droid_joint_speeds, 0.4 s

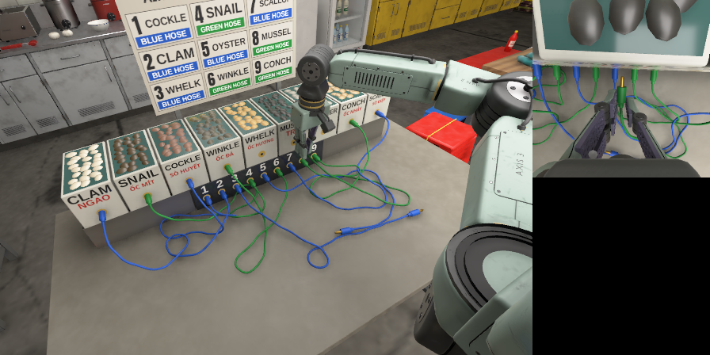R joints 64 107 -85 98 104 -86 34, 751 -111 129, 13 1 -99, 3 -100 0, 14. Torso joints 620. Base. Camera 213 267 608, 68 -31 -67, -47 -88 -6

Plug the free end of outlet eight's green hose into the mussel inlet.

[-0.12, -0.02, -0.03, -0.17, -0.05, -0.01, -0.04, 1.00, 0.000, 0.000, 0.000, 0.000]
